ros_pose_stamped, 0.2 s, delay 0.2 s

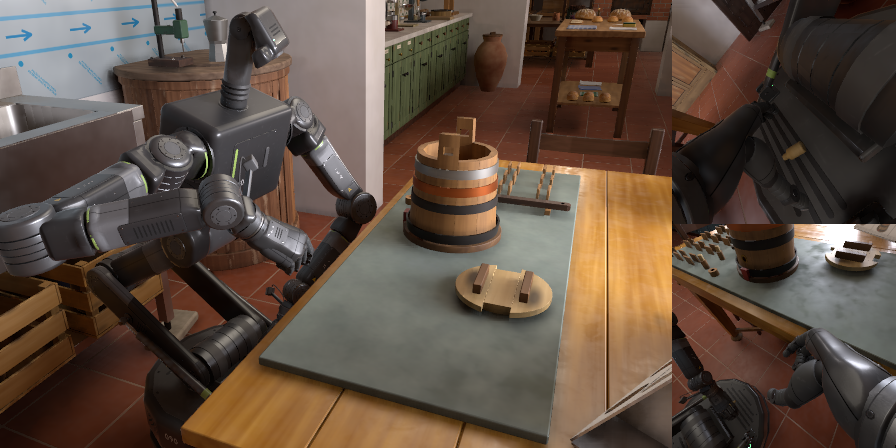R 383 -203 815, -39 48 -79, 89 41 -19, 39, tips 15 10 125, 15 83 126, 6 43 74, -10 40 66, -21 39 60. L 120 29 296, 0 0 -100, 19 98 0, 96, tips 15 26 114, 21 -121 115, 4 -122 116, -12 -122 112, -28 -117 93. Base. Camera 978 -970 1315, -49 77 -41, 85 52 -2
right_pose: {position: {x: 0.3830, y: -0.2029, z: 0.8145}, orientation: {x: -0.536, y: -0.779, z: -0.093, w: 0.312}}
right_gripper: {position: 0.0386}
right_thumb: {thumb_x: 0.0149, thumb_y: 0.0097, thumb_z: 0.1245}
right_index: {index_x: 0.0149, index_y: 0.0832, index_z: 0.1259}
right_middle: {middle_x: 0.0063, middle_y: 0.0433, middle_z: 0.0740}
right_ring: {ring_x: -0.0095, ring_y: 0.0403, ring_z: 0.0658}
right_little: {little_x: -0.0213, little_y: 0.0387, little_z: 0.0595}
left_pose: {position: {x: 0.1201, y: 0.0287, z: 0.2961}, orientation: {x: -0.095, y: -0.996, z: 0.001, w: 0.001}}
left_gripper: {position: 0.0960}
left_thumb: {thumb_x: 0.0150, thumb_y: 0.0265, thumb_z: 0.1143}
left_index: {index_x: 0.0213, index_y: -0.1210, index_z: 0.1146}
left_middle: {middle_x: 0.0040, middle_y: -0.1215, middle_z: 0.1156}
left_ring: {ring_x: -0.0125, ring_y: -0.1222, ring_z: 0.1120}
left_little: {little_x: -0.0282, little_y: -0.1167, little_z: 0.0927}
base: {forward: 0.0000, left: 0.0000, turn_left: 0.000}

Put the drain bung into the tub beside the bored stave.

right_pose: {position: {x: 0.3830, y: -0.2028, z: 0.8145}, orientation: {x: -0.536, y: -0.779, z: -0.093, w: 0.311}}
right_gripper: {position: 0.0388}
right_thumb: {thumb_x: 0.0149, thumb_y: 0.0094, thumb_z: 0.1245}
right_index: {index_x: 0.0149, index_y: 0.0834, index_z: 0.1259}
right_middle: {middle_x: 0.0063, middle_y: 0.0438, middle_z: 0.0744}
right_ring: {ring_x: -0.0101, ring_y: 0.0400, ring_z: 0.0661}
right_little: {little_x: -0.0208, little_y: 0.0393, little_z: 0.0587}
left_pose: {position: {x: 0.1196, y: 0.0290, z: 0.2881}, orientation: {x: -0.095, y: -0.996, z: 0.000, w: 0.000}}
left_thumb: {thumb_x: 0.0152, thumb_y: 0.0279, thumb_z: 0.1134}
left_index: {index_x: 0.0212, index_y: -0.1202, index_z: 0.1145}
left_middle: {middle_x: 0.0041, middle_y: -0.1213, middle_z: 0.1155}
left_ring: {ring_x: -0.0126, ring_y: -0.1224, ring_z: 0.1117}
left_little: {little_x: -0.0284, little_y: -0.1178, little_z: 0.0915}
